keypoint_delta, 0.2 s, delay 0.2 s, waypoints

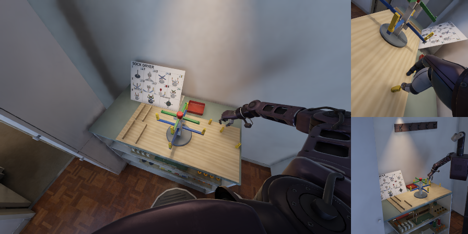R 293 596 389, 3 100 -2, -88 4 47, 12, tips 13 22 104, 13 57 106, 5 36 62, -8 34 55, -18 33 49. Base. Camera 712, 0 80 60, 100 0 0

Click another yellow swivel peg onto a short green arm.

R520524502495503505487499509t500500500i500501500m500500499r500500500l500500500 B500500500
